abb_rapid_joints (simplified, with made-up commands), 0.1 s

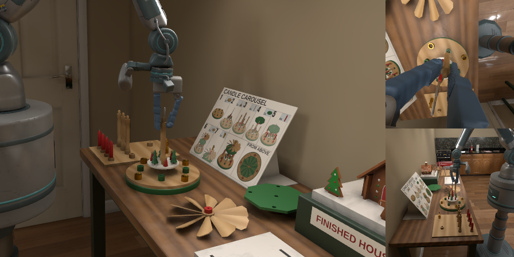R joints 23 31 123 1 26 -76, 444 -174 192, 0 0 -100, -79 61 0, 16. Torso joints 375. Base. Camera -234 -1080 481, 64 72 -25, 75 -66 5
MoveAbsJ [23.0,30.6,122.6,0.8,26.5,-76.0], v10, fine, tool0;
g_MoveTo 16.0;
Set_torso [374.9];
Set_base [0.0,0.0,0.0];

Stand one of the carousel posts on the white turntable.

MoveAbsJ [23.2,32.0,122.3,1.3,26.0,-76.7], v60, fine, tool0;
g_MoveTo 9.3;
Set_base [0.1,0.0,0.0];
